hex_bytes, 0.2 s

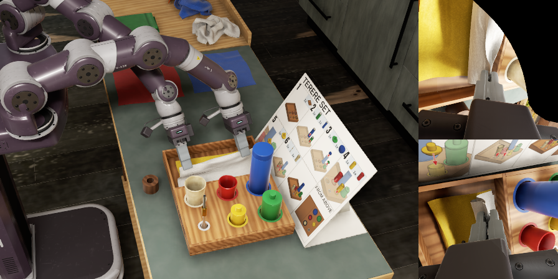R 128 1073 1094, 30 87 -39, 25 -47 -85, 7. L -43 1077 1037, 29 81 -51, 23 -58 -78, 2. Base. Camera 1158, 1 68 73, 100 -2 0

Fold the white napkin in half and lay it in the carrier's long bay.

7F274A826800800800F3F80474A808800800800FFF800800800
